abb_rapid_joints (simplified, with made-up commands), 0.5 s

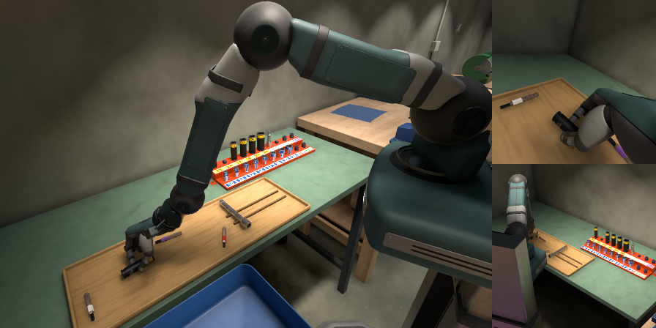R joints -26 63 95 -21 35, 614 303 23, 1 39 -92, 100 -3 0, 10, tips 16 28 124, 16 63 125, 7 45 64. Torso joints 758. Base. Camera 147 557 554, 44 -75 -49, -87 -49 -3
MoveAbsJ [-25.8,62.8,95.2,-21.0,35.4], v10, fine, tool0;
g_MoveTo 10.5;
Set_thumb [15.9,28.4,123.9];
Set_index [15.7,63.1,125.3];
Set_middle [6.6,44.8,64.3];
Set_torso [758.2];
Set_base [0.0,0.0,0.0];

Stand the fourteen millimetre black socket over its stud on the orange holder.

MoveAbsJ [-26.5,62.4,91.5,-12.6,19.5], v80, fine, tool0;
g_MoveTo 0.0;
Set_thumb [15.8,34.3,122.5];
Set_index [16.5,57.2,123.7];
Set_middle [6.6,44.8,64.7];
Set_base [0.1,0.0,0.0];
